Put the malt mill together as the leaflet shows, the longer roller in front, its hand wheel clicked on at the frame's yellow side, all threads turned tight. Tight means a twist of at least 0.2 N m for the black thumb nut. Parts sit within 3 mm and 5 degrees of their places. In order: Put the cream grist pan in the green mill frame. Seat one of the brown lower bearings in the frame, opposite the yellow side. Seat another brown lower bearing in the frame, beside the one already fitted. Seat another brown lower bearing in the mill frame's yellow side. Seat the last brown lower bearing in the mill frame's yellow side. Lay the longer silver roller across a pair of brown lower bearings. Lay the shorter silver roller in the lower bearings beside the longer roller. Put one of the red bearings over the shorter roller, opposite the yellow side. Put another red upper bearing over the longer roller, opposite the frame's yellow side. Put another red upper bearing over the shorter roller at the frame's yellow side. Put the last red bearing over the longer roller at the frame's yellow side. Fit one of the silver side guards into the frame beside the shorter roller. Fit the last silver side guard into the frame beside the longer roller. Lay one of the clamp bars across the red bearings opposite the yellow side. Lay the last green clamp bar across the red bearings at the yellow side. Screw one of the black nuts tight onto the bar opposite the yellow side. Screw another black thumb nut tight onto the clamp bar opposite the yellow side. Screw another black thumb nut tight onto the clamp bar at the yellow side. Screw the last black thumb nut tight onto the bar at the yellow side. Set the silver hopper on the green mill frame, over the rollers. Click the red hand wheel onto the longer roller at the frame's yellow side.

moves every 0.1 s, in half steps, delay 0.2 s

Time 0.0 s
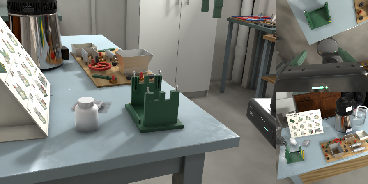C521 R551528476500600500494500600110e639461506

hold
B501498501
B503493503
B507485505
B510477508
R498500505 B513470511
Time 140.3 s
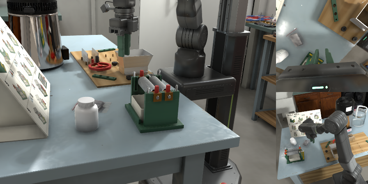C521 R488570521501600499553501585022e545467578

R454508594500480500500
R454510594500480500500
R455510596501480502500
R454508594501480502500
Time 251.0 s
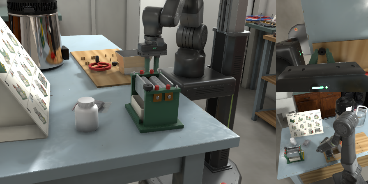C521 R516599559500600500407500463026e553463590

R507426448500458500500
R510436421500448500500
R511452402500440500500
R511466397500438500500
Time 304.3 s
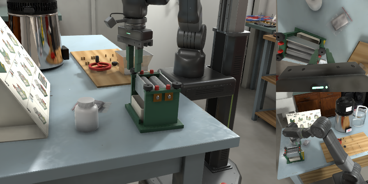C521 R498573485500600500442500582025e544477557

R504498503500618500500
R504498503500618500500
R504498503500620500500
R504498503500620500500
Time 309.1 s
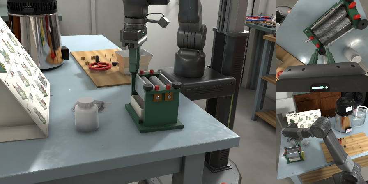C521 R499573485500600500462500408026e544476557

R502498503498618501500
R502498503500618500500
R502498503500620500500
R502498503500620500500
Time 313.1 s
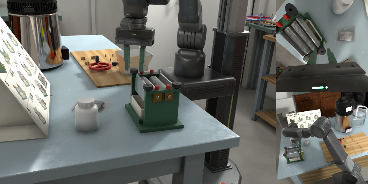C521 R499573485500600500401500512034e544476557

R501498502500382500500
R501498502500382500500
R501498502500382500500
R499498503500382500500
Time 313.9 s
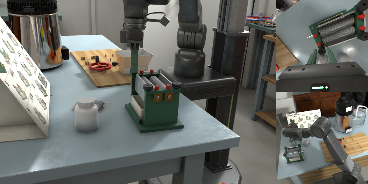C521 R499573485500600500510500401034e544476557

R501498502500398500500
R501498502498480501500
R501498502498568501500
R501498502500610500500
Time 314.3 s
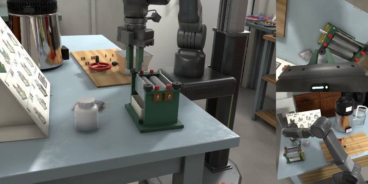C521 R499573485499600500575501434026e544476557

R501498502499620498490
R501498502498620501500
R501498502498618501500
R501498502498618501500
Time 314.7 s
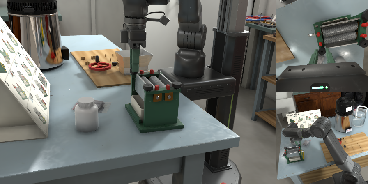C521 R499573485500600501505501400025e544476557

R502498503497620499500
R502498503497620499500
R502498503500618500500
R502498503500618500500
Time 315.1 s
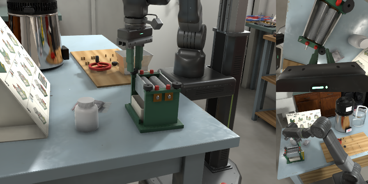C521 R499573485500600500425500434025e544476557

R502498503500620500500
R502498503500620500500
R502498503500618500500
R502498503500618500500
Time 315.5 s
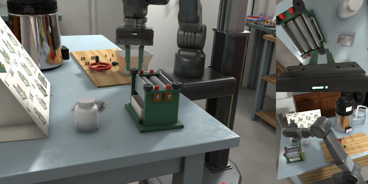C521 R498573485500600500401500517025e544476557

R502498503500620500500
R502498503500620500500
R504498503500618500500
R504498503500618500500
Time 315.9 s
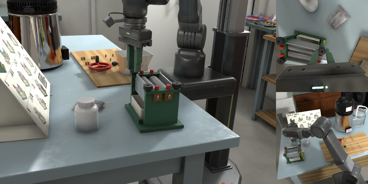C521 R498573485500600500451500587025e544476557

R504498503500620500500
R504498503500620500500
R504498503500618500500
R504498503500618500500
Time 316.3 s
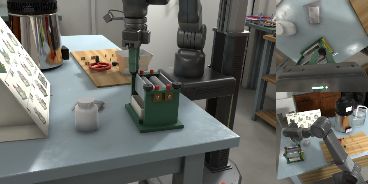C521 R498573485500600500538500593025e544476557

R504498503498620501510
R504498503498620501509
R503498501497610499500
R503498501499568498500
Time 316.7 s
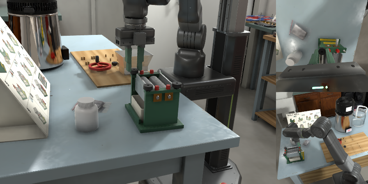C521 R498573485500600500596500529025e544476557

R502498503500526500500
hold
hold
hold
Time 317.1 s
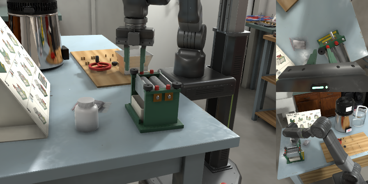C521 R499573485500600500599500487034e544476557

hold
R501498502500450500500
R501498502500400500500
R501500502500382500500
R499500503500382500500
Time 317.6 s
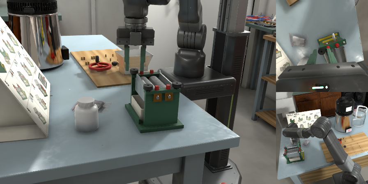C521 R499573485500600500599500512034e544476557

R499498503500380500500
R501498502500380500500
R501498502500382500500
R502498503500382500500
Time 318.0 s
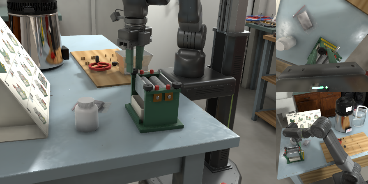C521 R499573485500600500553500585034e544476557

R502498503500380500500
R501498502500380500500
R501498502500382500500
R499498503500382500500
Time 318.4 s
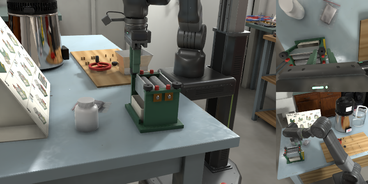C521 R499573485500600500456500590034e544476557

R499498503500382500500
R501498502500382500500
R502498503500380500500
R502498503500380500500
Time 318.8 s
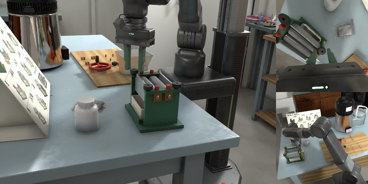C521 R499573485500600500406500533034e544476557

R499498503501382502500
R499498503501382502500
R501498502500380500500
R501498502500380500500
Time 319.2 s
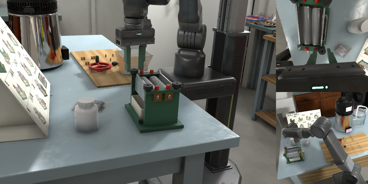C521 R499573485500600500415500447034e544476557

R501498502500382500500
R501498502500382500500
R501498502500382500500
R501498502500382500466
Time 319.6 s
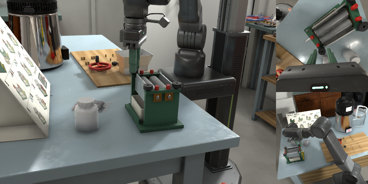C521 R499573485500600500488500401034e544476557

R502498503500380500500
R500498504500388500500
R499498503500430500500
hold
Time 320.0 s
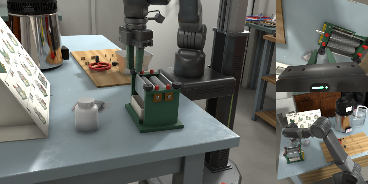C521 R499573485499600500570501428026e544476557

hold
hold
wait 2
R501498502497546499500
R501498502497592499500
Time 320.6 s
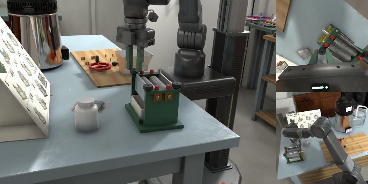C521 R499573485499600501583501444026e544476557

R501498502498608501500
R501498502500608500500
R501498502499608498500
R501498502498610501500
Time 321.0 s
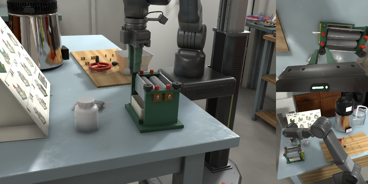C521 R499573485499600500533500406026e544476557

R501498502498610501500
R501498502498608501500
R501498502500608500500
R500498504498608501500
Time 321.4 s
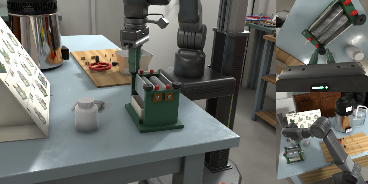C521 R499573485500600501454500411026e544476557

R500498504498608501500
R502498503500610500500
R502498503500610500500
R503498505500608500500
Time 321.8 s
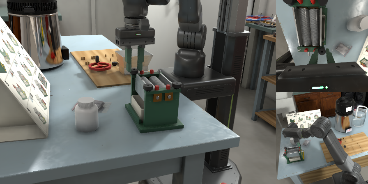C521 R499573485500600500404500473026e544476557

R503498505500608500500
R503498505500610500500
R503498505500610500500
R505498504500608500500
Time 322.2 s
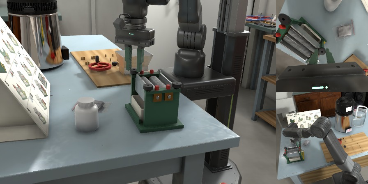C521 R498573485500600500415500552026e544476557

R505498504499608498500
R504498503499608498500
R504498503499608498500
R504498503499610498500
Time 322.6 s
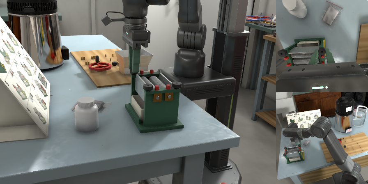C521 R498573485500600500480500598026e544476557

R504498503499610498500
R504498503499610498500
R502498503500610500500
R501498502500500500500
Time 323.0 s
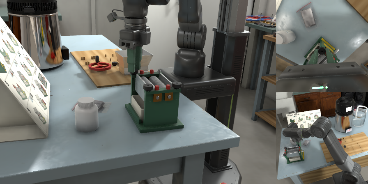C521 R499573485500600500557500582026e544476557

R502498503
hold
hold
hold
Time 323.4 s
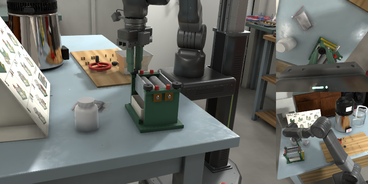C521 R499573485500600500566500575025e544476557

R501498502500500500500
R499498503500512500500
R499498503500524500500
R502498503500534500500
R501498502500536500500
R501498502500536500500
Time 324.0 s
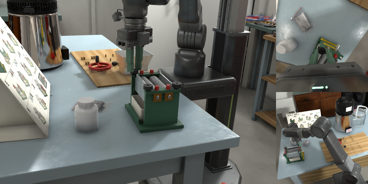C521 R499573485500600500571500571025e544476557

R502498503500536500500
R500498504500536500500
R500498504500534500500
R502498503500522500500
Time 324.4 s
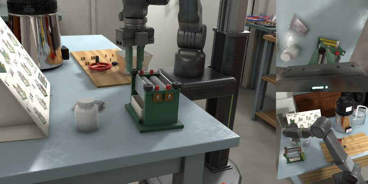C521 R499573485500600500586500552026e544476557

R501498502500510500500
hold
hold
R501498502500502500510
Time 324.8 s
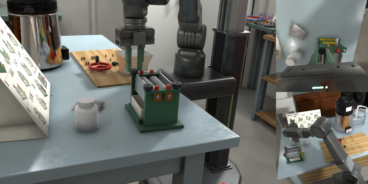C521 R499573485500600500593500538026e544476557

R501498502500502500508
hold
hold
hold
hold
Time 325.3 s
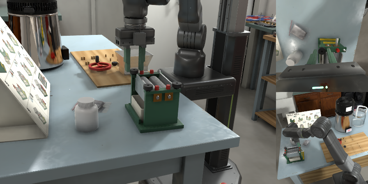C521 R499573485500600500593500537034e544476557

R500490504
R499474507500498500500
R497470527500488500500
R490478560500476500500
R484490589500466500500
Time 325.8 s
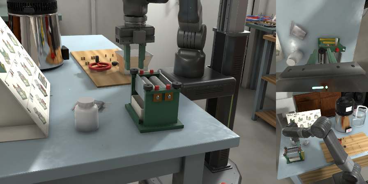C521 R498571485500600500593500537034e544476558

R480498603498458501500
R480504608500452500500
R481506609500450500500
R479508610500448500500
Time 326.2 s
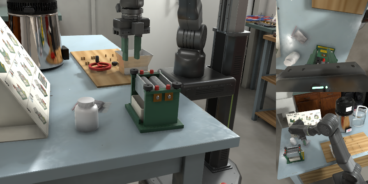C521 R495568502500600499581500559034e545470570

R479508610502444499500
R479508610503442501500
R478508609501442502500
R478508609500442500500
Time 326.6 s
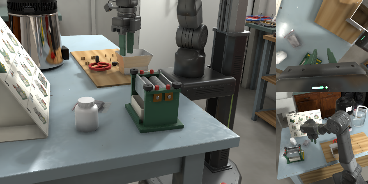C521 R491570525501600499552500585034e547465583

R480508608500440500500
R480508608501440502500
R478510609503440501500
R478510609503442501500
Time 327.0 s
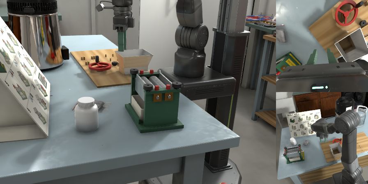C521 R486572549501600499510501599034e550463594

R478508609501444502500
R478508609501444502500
R478512609503446501500
R478522604503448501500
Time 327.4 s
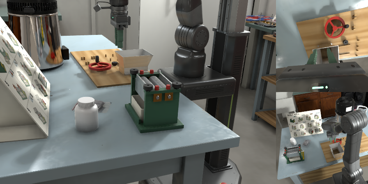C521 R482574572500600499467501594034e551462601

R480538599503452501500
R483554581503458501500
R489568554501464502500
R494564526501476502500
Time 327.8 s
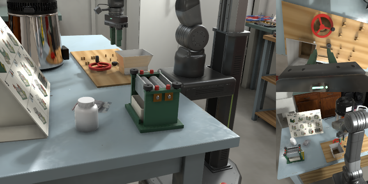C521 R477579595500600499434501575034e548462603

R498548508
R498528501
R500512500500500500500
hold
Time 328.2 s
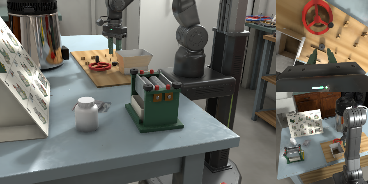C521 R476592602500600500421500561034e537464602

hold
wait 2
R502500499
R503500496
hold
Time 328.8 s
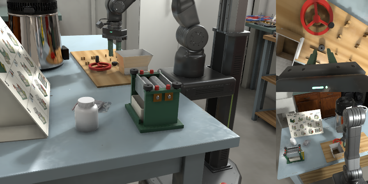C521 R476594602500600500421500561034e536465602

hold
hold
R500516500
R501530502500502500500
R501534502
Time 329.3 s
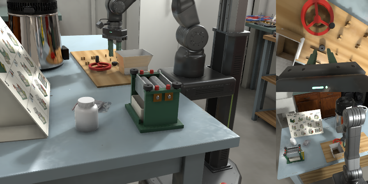C521 R476594602500600500421500561034e536465602

R500530500
R500518500
R502506499500500500466
hold
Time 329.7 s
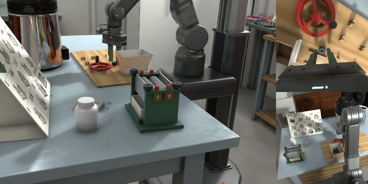C521 R476601602500600500422500562034e529467600

hold
hold
hold
hold
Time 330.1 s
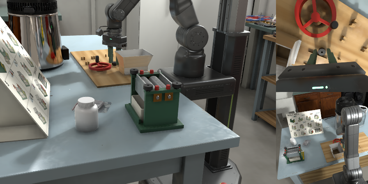C521 R476602602500600500422500562027e528467600

R501496502
R501482502
R500464500
R502440499
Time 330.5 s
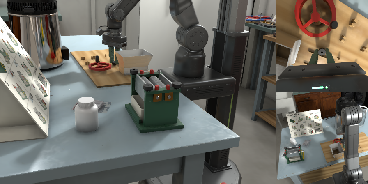C521 R476601602500600500422500562025e529467600

R502420499500498500500
R505406493500484500500
R510404481502468499500
R519420453502452499500
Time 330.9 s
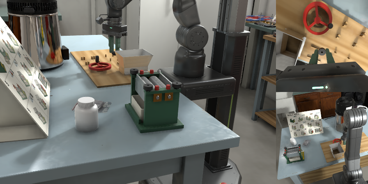C521 R476587602500600500420500561025e540464603

R530440426500440500500
R536464409500432500500
R537480403499428498500
R537492403499426498500
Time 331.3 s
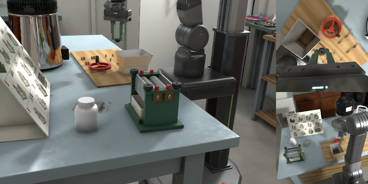C521 R480571590499600501404499526025e555461605

R537496406497424499500
R535498407497424499500
R536498409499424498500
R535496411499424498500
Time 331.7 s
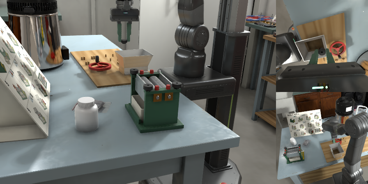C521 R488569569500600501404500471025e558461605

R533496412497424499500
R533498412497424499500
R535498411500424500500
R535498411500424500500
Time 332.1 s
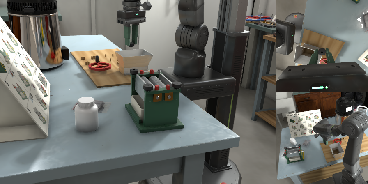C521 R496568550500600500435500424025e557461601

R533498412499424498500
R535496411499424498500
R536496409497424499500
R537498406497424499500
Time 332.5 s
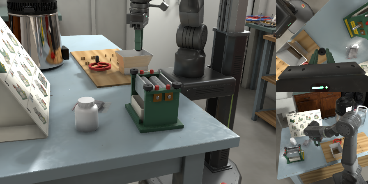C521 R503567531500600501486501401025e555462594

R537498403499426498500
R538498401500428500500
R537498403500432500500
R535502411497440499500
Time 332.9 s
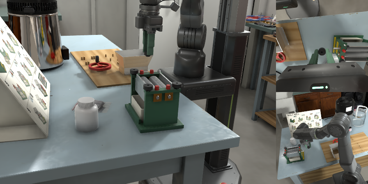C521 R511566510500600501542501409025e554465582

R530508426497452499500
R519514453499468498500
R511518478499484498500
R503514494497494499500
